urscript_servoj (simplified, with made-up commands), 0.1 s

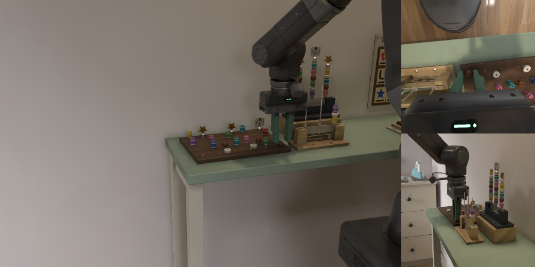R joints -31 28 102 0 50 28, 436 153 877, 0 0 -100, -6 100 0, 23. Torso joints 387. Camera -578 574 1262, 93 -19 -33, -21 -98 -1
servoj([-0.5477, 0.4878, 1.7828, -0.0031, 0.8752, 0.4881])
rq_move(202)
set_torso([0.387])

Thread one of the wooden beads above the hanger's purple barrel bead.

servoj([-0.5488, 0.5033, 1.7917, -0.0047, 0.8461, 0.4903])
